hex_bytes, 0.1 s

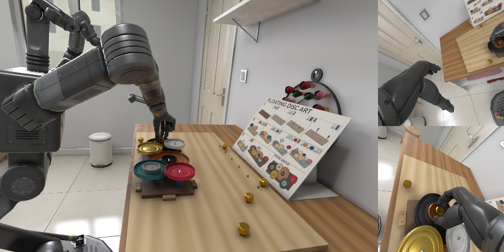R -100 296 828, 0 100 0, 33 0 95, 30, tips 15 25 125, 24 70 125, 6 69 125, -10 40 66, -22 39 59. L -414 24 1062, 0 100 0, -89 0 -46, 96, tips 15 12 123, 21 -106 124, 4 -106 125, -13 -107 122, -28 -104 102. Base. Camera 372, 2 27 96, 100 -7 0

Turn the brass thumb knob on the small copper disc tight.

7FD8038037FF801682AFD800800800800800800800800800800800800800800800800800800800800800000800800800800800800800800800800800800800800800800800800
